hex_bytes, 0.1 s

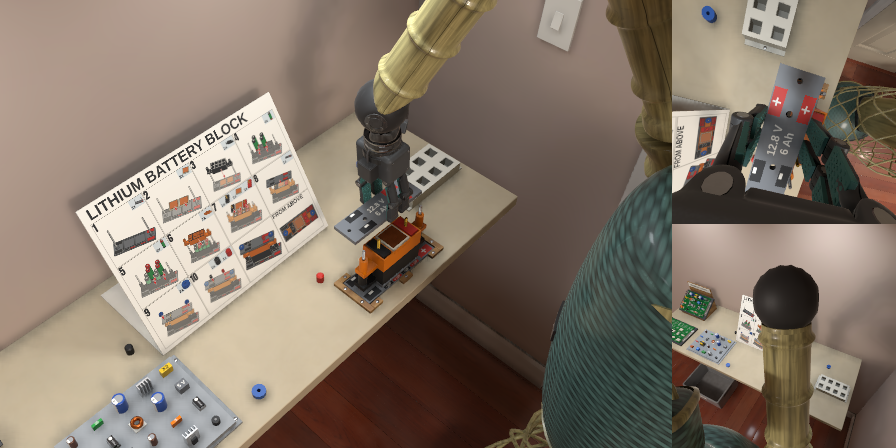R 87 964 924, 7 100 6, 71 0 -71, 53. Camera 1964, 0 75 67, 100 0 0

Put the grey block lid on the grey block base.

7F887B8097F780A7F19CB
